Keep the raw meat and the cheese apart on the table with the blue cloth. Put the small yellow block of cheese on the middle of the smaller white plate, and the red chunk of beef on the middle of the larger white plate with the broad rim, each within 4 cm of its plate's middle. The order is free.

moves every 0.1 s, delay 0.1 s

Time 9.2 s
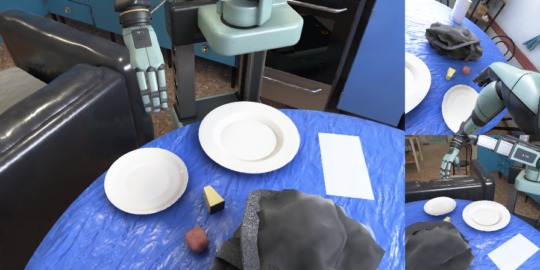C545 R470620402500600500528500404096t515488623i521606624m504606625r487607622e472578447

hold
R503501496500502500500t500503501i500497501m500496500r500496500
R508504490500505500500t500507501i500493501m500493500r500493500
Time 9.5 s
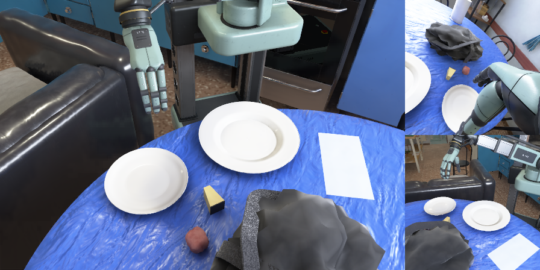C545 R470620402500600500528500404096t515488623i521606624m504606625r487607622e472578447

R515508482500510500500t500510501i500490501m500490500r500490500
R520511475500516500500t500511500i500490500m500489500r500490500
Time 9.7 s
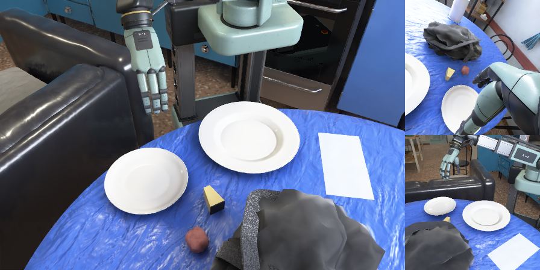C545 R472621400500600500525500403093t515493624i521600626m504601625r488601622e473578446

R522513473500520500500t500511500i500490500m500489500r500489500
R522513473500522500500t500511500i500490500m500489500r500489500
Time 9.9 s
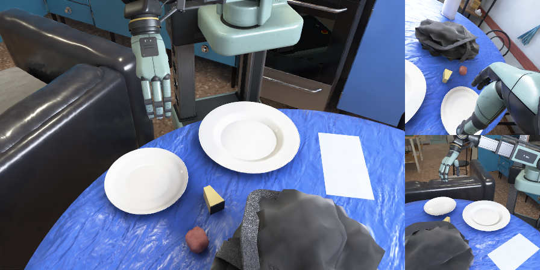C545 R475623396500600500516500401079t515500624i521594625m504594625r488595622e477579444

R521513475499523500500t500506500i500489500m500489500r500489500
R520512476499523501500t500506500i500496500m500495500r500495500
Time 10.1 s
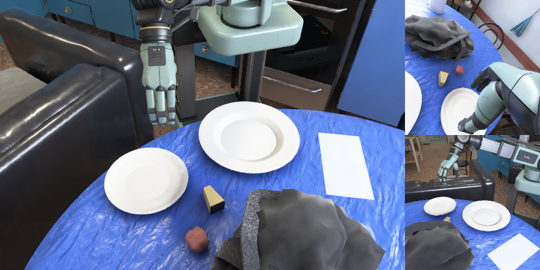C545 R478626392501600501503501400066t515506624i521587626m504587625r488588622e483581441

R519512477499523501500t500505500i500496500m500496500r500496500
R518512478500523501500t500506500i500498500m500499500
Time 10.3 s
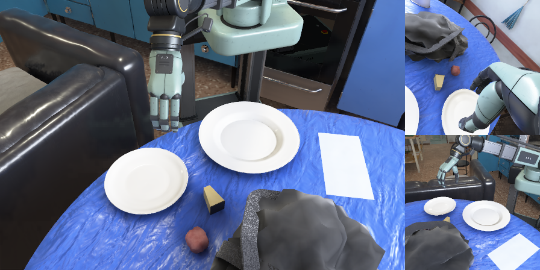C545 R482628388500600500489500401059t515509624i521583626m504583625r488584622e489583438

R517512479500523500500t501517498i500490499m500495499
R517511480500523500500t500501500i500499500m500499500
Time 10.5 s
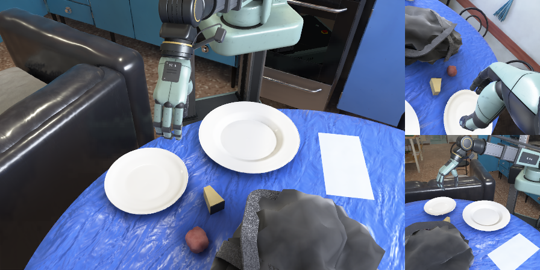C545 R485630384500600500476500403054t515513624i521582625m504582625r488582622e494585435

R516512480499522500500t500497500
R516513480500522500500
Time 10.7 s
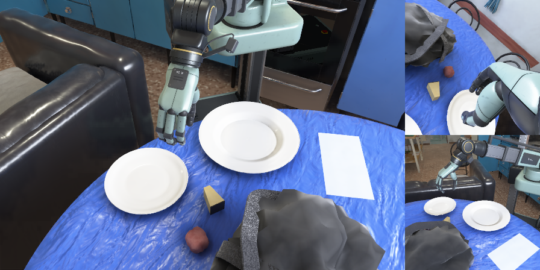C545 R487632381500600500463500407046t515518624i521578625m504580625r488582622e499587432

R516513480500523500500i500502500
R516513480500523500500
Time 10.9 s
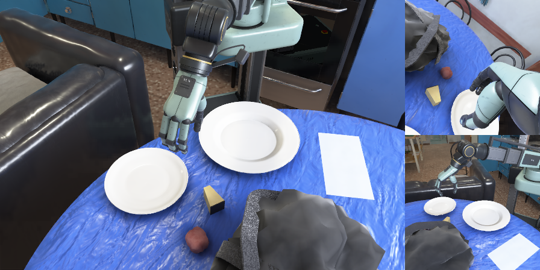C545 R490634377500600500451500413053t515513624i521581626m504581625r488582622e504588428

R517515480500523501500
R517517480500523501500
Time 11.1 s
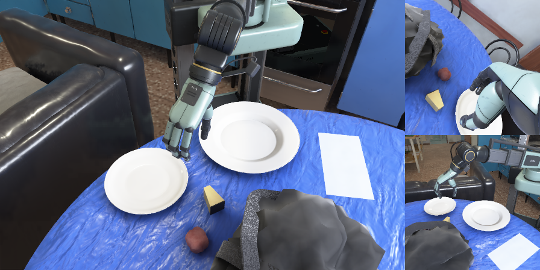C545 R493636374500600500440501420054t515513624i521581625m504581625r488582622e509590423

R517518479500523501500
R517521478500523500500
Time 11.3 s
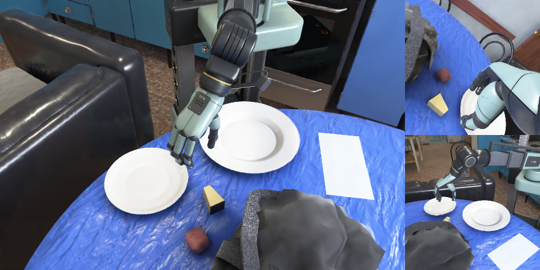C545 R495639371500600500430500429054t515512624i521581625m504581625r488582622e514592418

R517526478500522500500
R517532479500522500500
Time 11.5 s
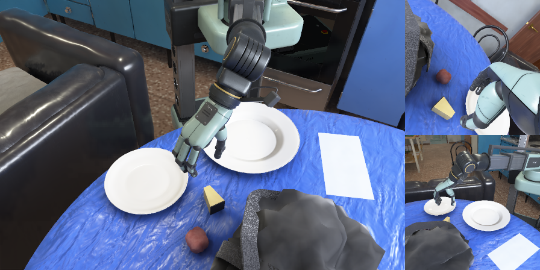C545 R498643367500600500421500439054t515512624i521581625m504581625r488582622e519595413

R514532483500517500500
R509528489
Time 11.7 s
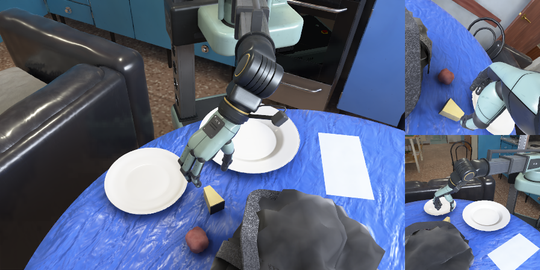C545 R501649364500600500414500450054t515512624i521581625m504581625r488582622e524599407

R505518494500504500500
R502510498
